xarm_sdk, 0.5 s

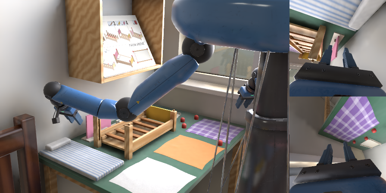R 470 -128 915, 54 10 -84, -17 98 0, 36. L 345 704 877, 53 -30 -80, 49 87 0, 36. Base. Camera -969 463 1399, 95 -6 -29, -5 -100 2
right.set_servo_cartesian([470.3, -128.2, 914.6, 180.0, 33.2, -170.0])
right.set_gripper_position(328)
left.set_servo_cartesian([345.1, 703.7, 876.9, -179.9, 37.3, 150.6])
left.set_gripper_position(328)
base.move(0.0, 0.0, 0.0)

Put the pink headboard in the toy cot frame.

right.set_servo_cartesian([470.5, -128.5, 914.5, 180.0, 33.2, -170.0])
left.set_servo_cartesian([381.0, 697.7, 865.3, -180.4, 35.2, 141.6])
